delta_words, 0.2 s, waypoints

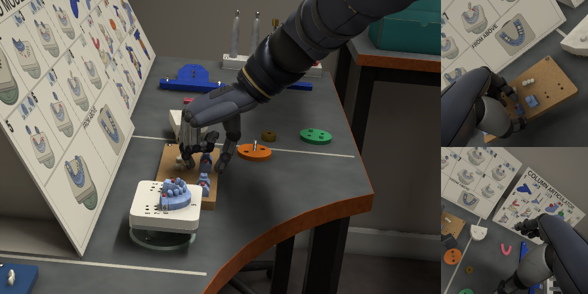R 129 161 1171, 0 100 0, -98 0 17, 96, tips 15 -12 123, 21 106 124, 4 106 125, -13 107 122, -28 104 102. L 16 443 992, -3 100 0, 100 3 -3, 15, tips 15 -25 125, 15 -67 125, 7 -43 74, -10 -40 66, -22 -39 59. Camera 472, 3 39 92, 100 -9 0

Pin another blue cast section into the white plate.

R right 0 L right 0 close 7t500494499i500503500m500500500r500500500l500500500
